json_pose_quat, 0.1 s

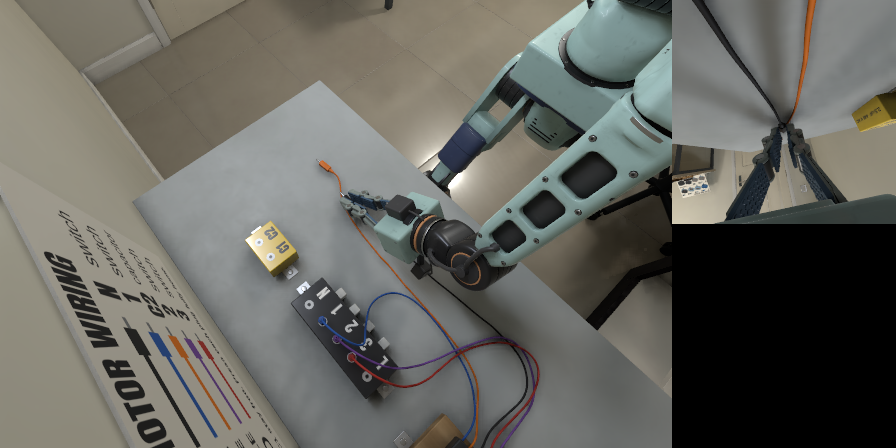R 483 -127 27, 6 -82 -57, 100 7 0, 11. Camera 691 84 620, -24 -31 -92, -76 65 -2
{"arm": {"position": [0.483, -0.127, 0.027], "rotation": [0.338, 0.606, 0.647, -0.316], "gripper": 0.011}}

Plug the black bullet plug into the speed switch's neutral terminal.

{"arm": {"position": [0.482, -0.127, 0.042], "rotation": [0.321, 0.627, 0.646, -0.295], "gripper": 0.000}}
